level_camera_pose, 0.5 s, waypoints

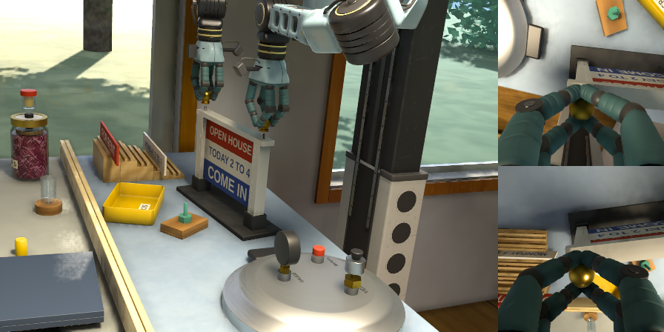R -83 295 1499, 0 100 0, 42 0 -91, 0, tips 19 -4 129, 19 6 130, -19 6 130, -19 -4 129. L 59 296 1269, 0 100 0, -60 0 80, 0, tips 19 5 129, 19 -5 130, -19 -4 130, -19 6 130. Base. Camera 556, 2 30 95, 100 -8 0
R479574625500600500542500409000t500500500i500500500m500500500r500500500 L515574567500600500440500580000t500500500i500500500m500500500r500500500 B500500500

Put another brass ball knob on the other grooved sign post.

R479576625500600500583500445000t499503499i500495498m500495498r500504498 L515575568500600500407500537000t499497500i500507497m500506497r500494498
